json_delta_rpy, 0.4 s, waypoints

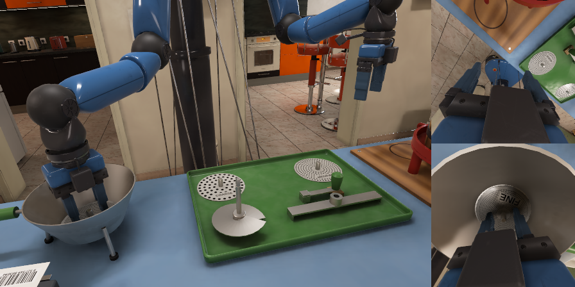R 274 -588 52, 0 0 -100, 0 -100 0, 44. L 523 106 181, 0 0 -100, 0 -100 0, 94. Base. Camera 776 -679 393, -68 60 -43, 68 73 -7

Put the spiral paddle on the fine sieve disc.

{"right": {"position": {"x": 10.2, "y": 11.0, "z": 54.9}, "rotation": {"roll": 0.0, "pitch": -0.1, "yaw": 0.0}}, "left": {"position": {"x": 0.1, "y": 0.1, "z": 0.0}}, "base": {"forward": 0.1, "left": 0.1, "turn_left": 0.0}}
